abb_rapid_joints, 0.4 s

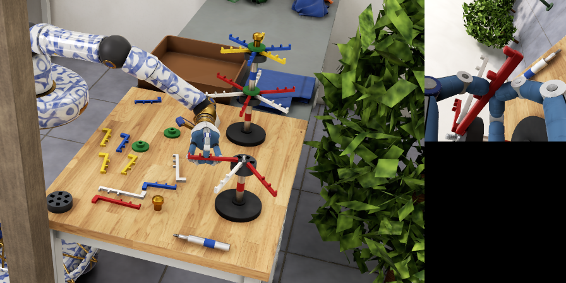R joints 14 77 35 64 56 -93 128, 718 -204 165, 30 -95 -12, -6 11 -99, 6, tips 0 -16 132, 5 6 131, -7 6 131. Torso joints 588. Base. Camera 1035 -1544 1132, -18 82 -55, 96 27 7
MoveAbsJ [14.4,76.9,34.6,63.8,56.0,-92.5,127.6], vmax, fine, tool0;
g_MoveTo 5.7;
Set_thumb [0.0,-15.8,132.0];
Set_index [4.8,6.0,130.9];
Set_middle [-6.7,6.0,130.5];
Set_torso [588.0];
Set_base [0.0,0.0,0.0];

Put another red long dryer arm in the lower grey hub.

MoveAbsJ [27.7,68.2,30.7,85.0,32.5,-72.3,139.8], vmax, fine, tool0;
g_MoveTo 0.0;
Set_thumb [0.0,-4.6,124.3];
Set_index [-6.9,-3.4,119.8];
Set_middle [3.4,-2.2,121.3];
